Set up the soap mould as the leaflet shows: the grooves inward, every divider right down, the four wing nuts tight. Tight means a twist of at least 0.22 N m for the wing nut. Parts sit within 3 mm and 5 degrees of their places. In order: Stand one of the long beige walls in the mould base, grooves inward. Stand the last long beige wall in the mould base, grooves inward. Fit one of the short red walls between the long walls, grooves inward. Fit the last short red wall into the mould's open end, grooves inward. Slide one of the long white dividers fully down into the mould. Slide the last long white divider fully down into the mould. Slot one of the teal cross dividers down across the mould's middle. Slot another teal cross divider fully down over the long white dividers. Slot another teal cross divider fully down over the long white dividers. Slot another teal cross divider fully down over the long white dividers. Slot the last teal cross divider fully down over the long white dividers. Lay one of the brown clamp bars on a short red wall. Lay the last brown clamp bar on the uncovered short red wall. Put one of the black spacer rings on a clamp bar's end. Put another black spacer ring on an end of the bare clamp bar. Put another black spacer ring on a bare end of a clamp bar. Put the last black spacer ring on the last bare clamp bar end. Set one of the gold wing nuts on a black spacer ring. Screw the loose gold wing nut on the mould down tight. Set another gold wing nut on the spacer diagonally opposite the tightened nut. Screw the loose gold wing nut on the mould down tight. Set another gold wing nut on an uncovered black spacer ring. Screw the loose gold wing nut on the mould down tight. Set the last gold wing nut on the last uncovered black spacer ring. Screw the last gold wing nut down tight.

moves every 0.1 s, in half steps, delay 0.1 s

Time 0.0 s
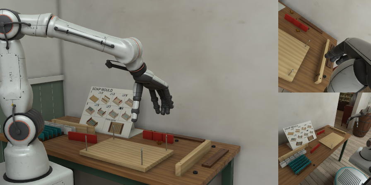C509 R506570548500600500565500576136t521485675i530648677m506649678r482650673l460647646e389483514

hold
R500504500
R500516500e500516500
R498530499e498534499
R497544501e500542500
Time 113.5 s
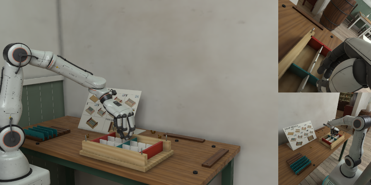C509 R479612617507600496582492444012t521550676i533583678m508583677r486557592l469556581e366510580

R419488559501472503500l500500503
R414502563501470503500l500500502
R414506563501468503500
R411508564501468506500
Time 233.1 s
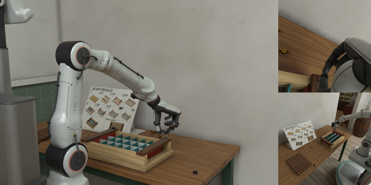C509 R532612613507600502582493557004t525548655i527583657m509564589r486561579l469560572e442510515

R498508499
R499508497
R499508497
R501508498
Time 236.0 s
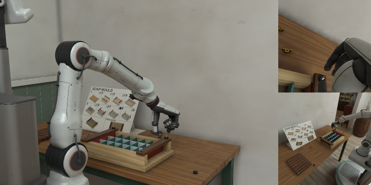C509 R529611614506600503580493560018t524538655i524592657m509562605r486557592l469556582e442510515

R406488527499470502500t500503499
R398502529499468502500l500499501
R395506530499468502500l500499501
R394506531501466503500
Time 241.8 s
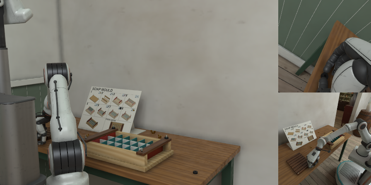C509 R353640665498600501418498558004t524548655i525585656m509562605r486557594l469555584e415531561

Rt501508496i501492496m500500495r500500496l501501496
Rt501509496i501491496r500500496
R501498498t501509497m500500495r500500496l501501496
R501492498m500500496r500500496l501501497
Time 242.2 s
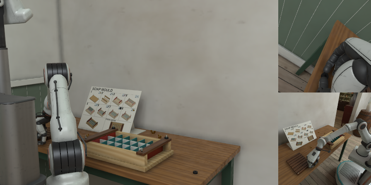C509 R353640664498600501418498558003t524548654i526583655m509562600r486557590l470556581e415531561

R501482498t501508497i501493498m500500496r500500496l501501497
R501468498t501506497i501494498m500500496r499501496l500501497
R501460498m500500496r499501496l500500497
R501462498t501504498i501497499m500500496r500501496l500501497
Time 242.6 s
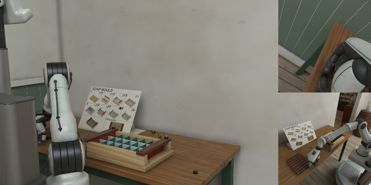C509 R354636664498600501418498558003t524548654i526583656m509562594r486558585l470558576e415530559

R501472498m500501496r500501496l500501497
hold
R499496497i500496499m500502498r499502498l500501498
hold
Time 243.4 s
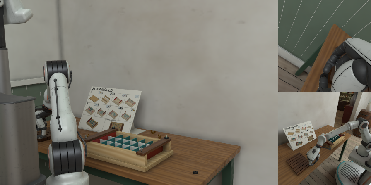C509 R355631664499600500418499558004t525548654i525583657m509564589r486560580l469560572e416528557

R556480465499504497500t501506498i501495498r500502499
R560480463498504496500t501507498i501494497
R558480461498504496500t501508497i501493497
R561480461t501509496i501492496
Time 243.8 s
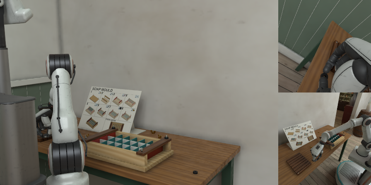C509 R367627657500600501420499560004t525548655i525583656m509564589r486561579l469560572e422521549

R561480461498502496500t501510496i502491496
R561480461496504495500t501511495i502490495
R558480461496504495500
R560482463498504496500t502511495
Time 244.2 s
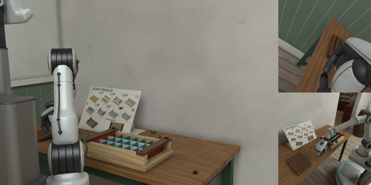C509 R380623649502600501422501563003t524549655i526583656m509564589r486561579l469560572e427516539

R560482463498504496500
R560480463498504496500
R560480463496504495500
R561480461
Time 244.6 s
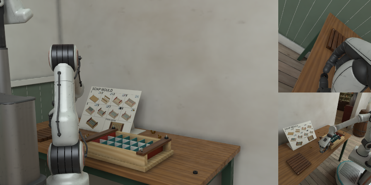C509 R393619641504600501424502565003t524549655i526583656m509564589r486561579l469560572e431512529

R558480461498502496500
R560480463498504496500
R560480463496504495500
R560480463496504495500
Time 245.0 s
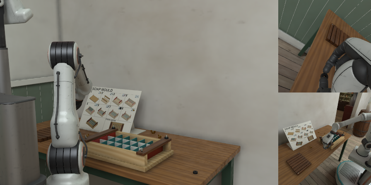C509 R408614632506600500426504567003t524549655i526583656m509564589r486561579l469560572e433510517

R560480463496504495500
R561480461
R560482463498504496500
R559482464498504496500
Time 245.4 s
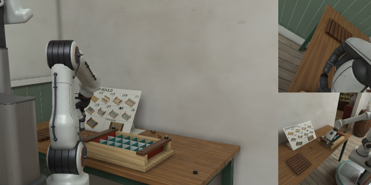C509 R419611625507600499428506569003t524549655i526583656m509564589r486561579l469560572e434509510

R555486466496502495500
R539500477
R519516489498502496500
R506516494
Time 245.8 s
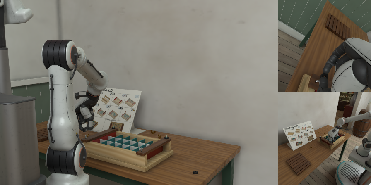C509 R430609619509600498429508570003t524549655i526583656m509564589r486561579l469560572e433509504

R502506497498500499500
R501498498
hold
hold
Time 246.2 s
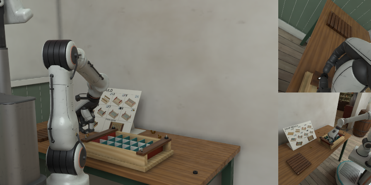C509 R431611618510599497430509571003t524549655i526583656m509564589r486561579l469560572e433509504

hold
R501500498
R501504498498500499500
R501508498
R500508500499500497500
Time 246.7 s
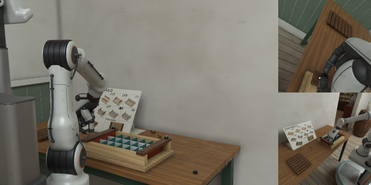C509 R431612618511599496430510571003t524549655i526583656m509564589r486561579l469560572e433509505

R501508498499500497500
R501508498
R501508498
R501508498
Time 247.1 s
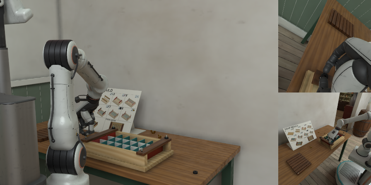C509 R431614618512599496430511571003t524549655i526583656m509564589r486561579l469560572e434509506

R501508498
R501508498
R501508498
R499510497
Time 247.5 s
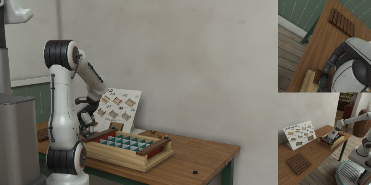C509 R431616618512599496430511571003t524549655i526583656m509564589r486561579l469560572e434509507

R501510498
R501508498
R501506498
hold
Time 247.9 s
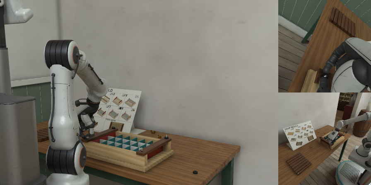C509 R431618618512599496430511571003t524549655i526583656m509564589r486561579l469560572e434509508

hold
Rt502509497i501493497
Rt501503499i500497499
Rt500499500i500501500
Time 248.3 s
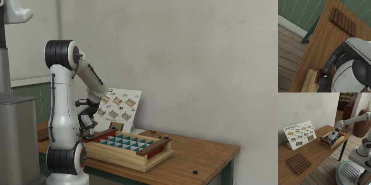C509 R431618618512599496430511571004t524549655i525583656m509564589r486561579l469560572e434509508

Rt500498500
Rt500497500i500503500
Rt500497500i500503500
Rt500495500i499507500m500499502r500499502l500499502
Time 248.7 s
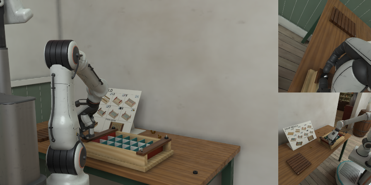C509 R431618618512599496430511571007t524546655i526585656m509564589r486561579l469560572e434509508

Rt500497500i499507501m500499508
Ri499506501m500497511r500497508l501497507
Ri499504501m500498510r500498505l502496506
R501496498t500499500i499505501m500500508r500498509l501498507
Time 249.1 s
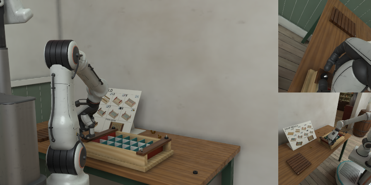C509 R431618618512599496430511571012t524543655i525591656m509561599r486559585l469557577e434509508

R501476498r500499507l501499505
R504452498500502500500t500499500i499501500r500499506l500501504
R517430492500508500500i500498500m500500501l500500503
R531424485500516500500m500500501
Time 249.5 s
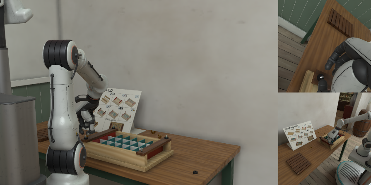C509 R432609617512599496432511572015t524542655i524594657m509562605r486557593l469556584e433509503

R546446477499526502500i500498500
R559480471499534502500
R566500469499538502500
R564506467500538500500
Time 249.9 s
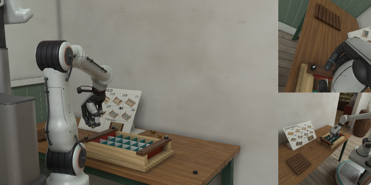C509 R442602613509599494448510585014t524541655i524593657m509562605r486557593l469555584e431510496

R564508467500538500500
R564510467500536500500
R564510467501536498500
R564510467501536498500
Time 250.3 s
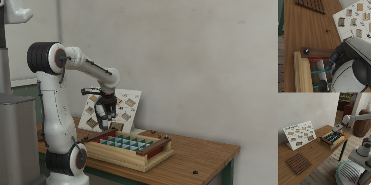C509 R455604606505600493473509596014t524541655i524593657m509562605r486557593l469555584e427511490

R564508467501538498500
R564510467501538498500
R564508467501536498500
R566510469501536498500
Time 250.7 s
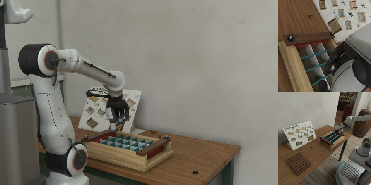C509 R469606599502600493501507600014t524541655i524593657m509562605r486557593l469555584e422512486

R566508469501538498500
R565510466499538497500
R565510466499538497500
R564510467499538497500
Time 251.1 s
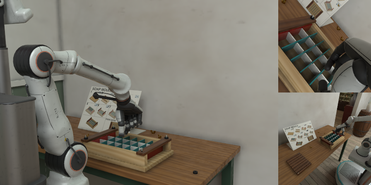C509 R483608593500600494529506595014t524541655i524593657m509562605r486557593l469555584e418513485

R564510467499536497500
R564510467500536496500
R563510469500536496500
R562510466499538497500
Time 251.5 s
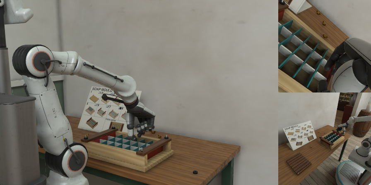C509 R496610586498600495555505584014t524541655i524593657m509562605r486557593l469555584e417513487

R564510467499538497500
R564508467500536496500
R561508468500536496500
R561510468500538496500
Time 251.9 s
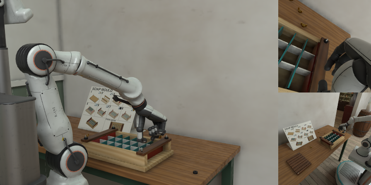C509 R510612580497600497576504565014t524541655i524593657m509562605r486557593l469555584e417512491

R564510467500538496500
R564510467499536497500
R563508469498536496500
R564510467499538494500
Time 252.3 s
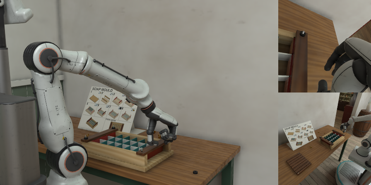C509 R524614573497600499591503541014t524541655i524593657m509562605r486557593l469555584e421510496

R561510468499538494500
R561508468499536497500
R561508468499536497500
R561510468499538494500
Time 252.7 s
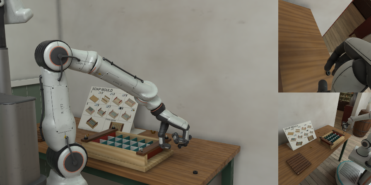C509 R537616566498600500599502514014t524541655i524593657m509562605r486557593l469555584e428509501

R563510469499538494500
R560514470498536496500
R556528472498534496500
R550546475498530496500
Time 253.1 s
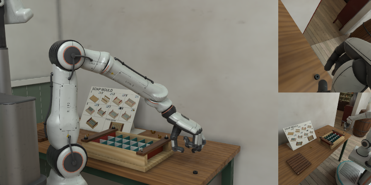C509 R551619560500600500599500486014t524541655i524593657m509562605r486557593l469555584e438509508

R532562483498520496500
R515568491498510496500
R505562496
R501546498498502499500
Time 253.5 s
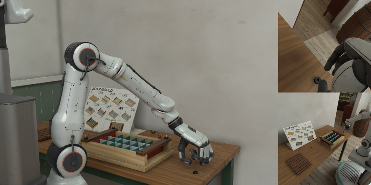C509 R557632557501600499596499474014t524541655i524593657m509562605r486557593l469555584e449511515

R498526499
hold
hold
hold
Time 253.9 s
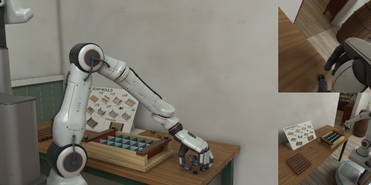C509 R558636557501600499596498473014t524541655i524593657m509562605r486557593l469555584e453512517

R498508499
R497516501
R497516501
R500510500
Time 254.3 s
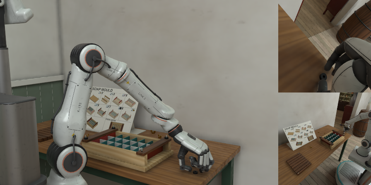C509 R557639557501600499596498473014t524541655i524593657m509562605r486557593l469555584e453512518

R500508500
R498506499
R498506499
hold
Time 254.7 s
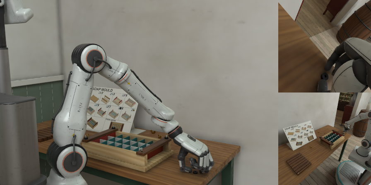C509 R558640557502600499596498473014t524541655i524592656m509562605r486557593l469555584e454513518

hold
Rt500504500i500495500
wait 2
Rt500502500i500496501
Ri500496501
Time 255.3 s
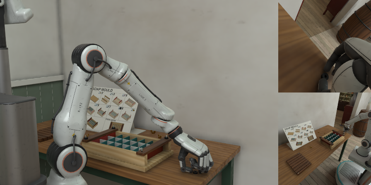C509 R558640557502600499596498473009t524545655i525588656m509562605r486557593l469555584e454513518

Rt500502500i500496501
Rt500503500i500495500
Rt500504500
Rt501499500i500500501
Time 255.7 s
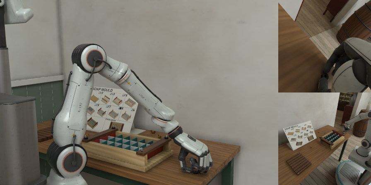C509 R558640557502600499596498473005t524547655i525584656m509562605r486557593l469555584e455513518

Rt501503498i501497498m500500499r500500499l501500499
Rt501507497i501493497m500499495r500500496l501501496
Rt501510496i501491496
R497500498m500500495r500500496l501501496
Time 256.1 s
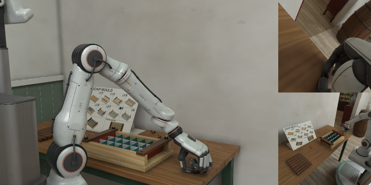C509 R558640557502600499596498473003t525548654i526583655m509562603r486557592l470556583e455513518

R497492498t501510496i502491496m500500495r500500496l501501497
R498482499r500500496l501501497
R500468500i502490496m500500496r500501496l500501497
R500462500m500500496r500501496l500501497
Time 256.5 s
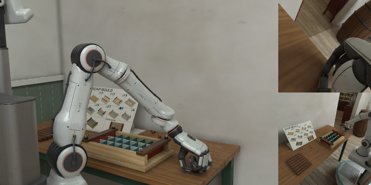C509 R557638557502600499596498473002t525548654i526583656m509561597r486557587l470557578e453512518

R498464499
R498474499m500501496r499501496l500501497
hold
hold
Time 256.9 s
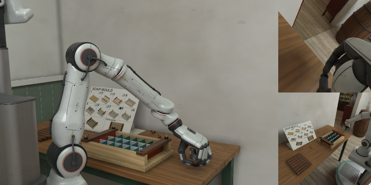C509 R557631557502600499596498473002t525548654i526582657m509562592r486558582l470558575e450511515

Rt501510496m500502498r500502498l500501499
hold
R487494501
R468484505501502498500
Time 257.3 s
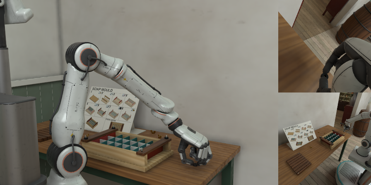C509 R557631557501600499596498473003t524548654i526582657m509564589r486560580l469560573e450511515

R450476511502504497500
R439470513501506498500
R432470513498506499500
R431470515498506499500
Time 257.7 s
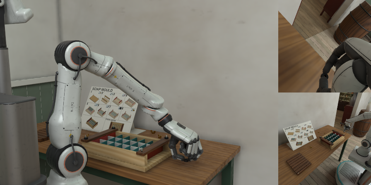C509 R546626559504600500595496469003t524548654i526582657m509564589r486560579l469560573e442510511

R431470515501506498500
R432470513500504500500
R432472513500504500500
R433472516502506501500
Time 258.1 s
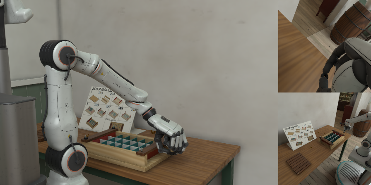C509 R529619562508600499593493465003t524548654i526582657m509564589r486560579l469560573e430509502

R434470514501506503500
R434470514499506502500
R432472513499506502500
R431472515499504502500
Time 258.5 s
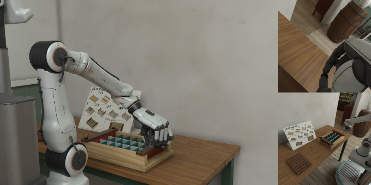C509 R516613565509600500592492461003t524548654i526582657m509564589r486560579l469560573e427510496

R434472514500504500500
R439478513500506500500
R453494510
R477516506
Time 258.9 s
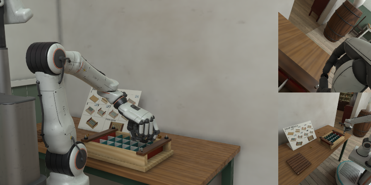C509 R502608568511599499590489457003t524548654i526582657m509564589r486560579l469560573e426511489

R493524503
hold
R498502499
hold
